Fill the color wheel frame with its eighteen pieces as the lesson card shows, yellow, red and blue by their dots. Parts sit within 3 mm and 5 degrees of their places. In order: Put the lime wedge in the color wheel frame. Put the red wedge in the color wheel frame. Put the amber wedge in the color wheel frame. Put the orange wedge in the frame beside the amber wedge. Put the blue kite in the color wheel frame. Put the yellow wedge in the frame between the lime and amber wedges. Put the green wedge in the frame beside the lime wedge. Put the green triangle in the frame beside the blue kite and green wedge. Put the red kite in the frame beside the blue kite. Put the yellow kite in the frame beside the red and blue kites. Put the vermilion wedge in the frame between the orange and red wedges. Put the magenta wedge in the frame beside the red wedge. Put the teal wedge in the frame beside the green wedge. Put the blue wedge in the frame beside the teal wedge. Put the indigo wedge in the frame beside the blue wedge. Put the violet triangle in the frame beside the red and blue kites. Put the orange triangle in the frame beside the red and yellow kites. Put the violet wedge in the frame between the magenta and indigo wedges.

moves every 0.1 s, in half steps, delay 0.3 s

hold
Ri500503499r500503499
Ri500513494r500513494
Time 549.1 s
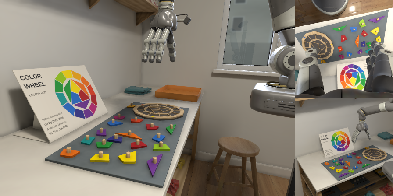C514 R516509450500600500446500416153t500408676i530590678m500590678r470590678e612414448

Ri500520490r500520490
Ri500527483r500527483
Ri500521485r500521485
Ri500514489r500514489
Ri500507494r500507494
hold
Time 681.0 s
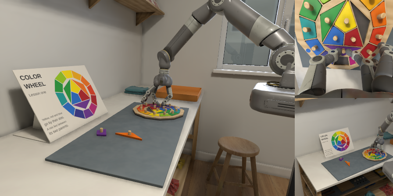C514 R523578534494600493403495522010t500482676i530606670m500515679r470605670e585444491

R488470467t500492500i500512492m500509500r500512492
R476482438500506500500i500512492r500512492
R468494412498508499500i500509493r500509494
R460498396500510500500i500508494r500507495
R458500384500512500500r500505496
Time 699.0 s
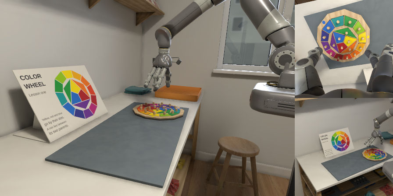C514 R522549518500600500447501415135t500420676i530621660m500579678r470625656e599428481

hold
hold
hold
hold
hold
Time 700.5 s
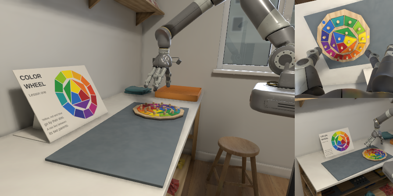C514 R522549518500600500448500415137t500419676i530624657m500578678r470625657e599428481

done
